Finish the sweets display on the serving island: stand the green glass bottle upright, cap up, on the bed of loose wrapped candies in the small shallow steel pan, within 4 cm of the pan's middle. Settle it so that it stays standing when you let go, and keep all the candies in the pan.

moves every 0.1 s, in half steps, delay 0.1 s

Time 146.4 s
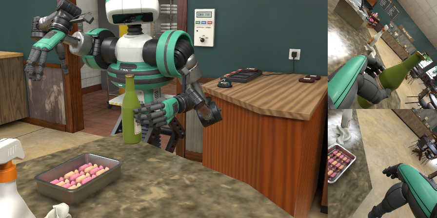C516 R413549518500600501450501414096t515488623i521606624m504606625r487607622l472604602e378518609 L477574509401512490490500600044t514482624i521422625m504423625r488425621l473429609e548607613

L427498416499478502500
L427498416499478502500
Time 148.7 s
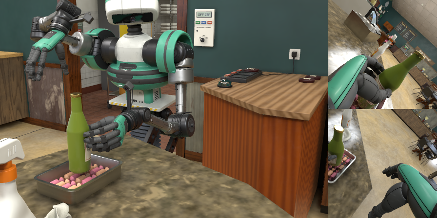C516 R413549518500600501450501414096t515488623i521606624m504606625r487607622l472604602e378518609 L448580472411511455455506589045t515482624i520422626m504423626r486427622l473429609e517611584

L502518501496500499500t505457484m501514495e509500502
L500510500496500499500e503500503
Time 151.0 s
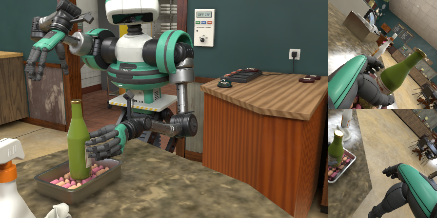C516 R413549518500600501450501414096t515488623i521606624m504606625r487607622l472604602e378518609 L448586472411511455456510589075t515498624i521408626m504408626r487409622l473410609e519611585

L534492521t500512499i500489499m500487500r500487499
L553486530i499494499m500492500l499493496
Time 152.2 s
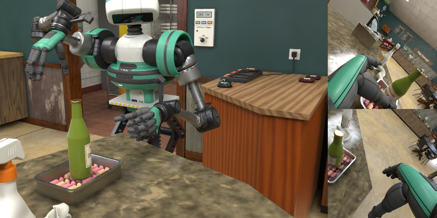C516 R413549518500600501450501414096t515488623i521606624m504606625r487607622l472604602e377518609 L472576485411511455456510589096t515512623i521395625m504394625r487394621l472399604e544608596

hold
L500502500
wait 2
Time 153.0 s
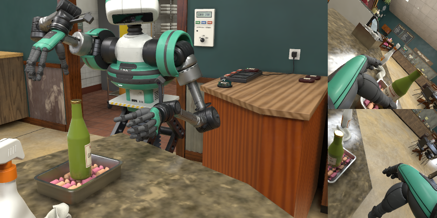C516 R413549518500600501450501414096t515488623i521606624m504606625r487607622l472604602e378518609 L472577485411511455456510589096t515512623i521395625m504394625r487394621l472399604e543608596

hold
hold
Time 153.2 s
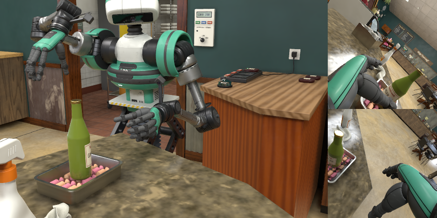C516 R413549518500600501450501414096t515488623i521606624m504606625r487607622l472604602e378518609 L472577485411511455456510589096t515512623i521395625m504394625r487394621l472399604e544608596

hold
hold
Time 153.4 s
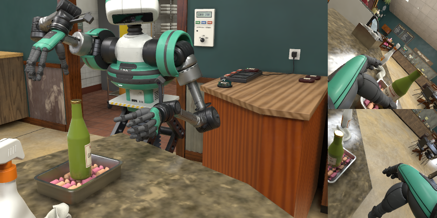C516 R413549518500600501450501414096t515488623i521606624m504606625r487607622l472604602e378518609 L472577485411511455456510589096t515512623i521395625m504394625r487394621l472399604e543608596

done
